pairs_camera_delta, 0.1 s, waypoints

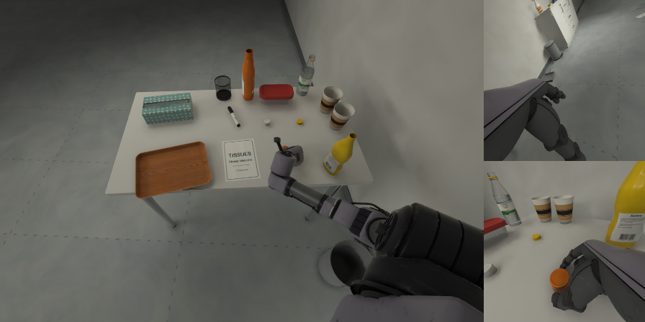R 193 -43 942, -24 -8 97, 96 -19 22, 27, tips 15 17 124, 23 76 125, 5 43 74, -11 40 66, -27 37 60. L -383 742 522, -9 52 85, -67 -66 33, 96, tips 15 12 123, 26 -105 124, 5 -106 125, -16 -106 122, -40 -102 103. Base. Head -53 58. Camera 1524, 0 -53 -85

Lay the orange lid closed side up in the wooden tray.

R: position x=+0 y=+0 z=-1 rotation rx=-0.3 ry=+0.1 rz=-0.3 grip=-5 thumb thumb_x=+0 thumb_y=+2 thumb_z=+0 index index_x=-1 index_y=-4 index_z=+0 middle middle_x=+0 middle_y=+1 middle_z=+0 ring ring_x=+0 ring_y=+0 ring_z=-1 little little_x=+0 little_y=+1 little_z=+0 | L: position x=+0 y=+0 z=+0 | base forward=+0 left=+0 turn_left=+0.0 | head pan=+0.4 tilt=+0.0
